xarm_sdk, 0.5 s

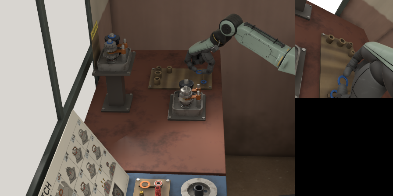R 537 -60 63, 0 -1 -100, 99 -17 0, 11, tips 22 35 129, 24 75 131, 8 54 76, -13 50 68. Base. Camera -75 1550 1079, 39 -74 -55, -90 -44 -5
arm.set_servo_cartesian([536.9, -59.8, 62.6, -179.9, 0.4, 80.2])
arm.set_gripper_position(79)
arm.move_thumb(22.3, 34.7, 129.1)
arm.move_index(23.5, 75.0, 131.1)
arm.move_middle(8.0, 53.8, 76.3)
arm.move_ring(-13.4, 50.4, 68.4)
base.move(0.0, 0.0, 0.0)

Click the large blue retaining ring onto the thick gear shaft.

arm.set_servo_cartesian([534.7, 37.0, 115.4, -179.8, 0.2, 80.3])
arm.set_gripper_position(0)
arm.move_thumb(22.3, 39.9, 126.5)
arm.move_index(24.6, 68.0, 127.8)
arm.move_middle(8.0, 53.4, 76.9)
arm.move_ring(-13.4, 50.5, 68.1)
base.move(0.2, 0.0, 0.0)
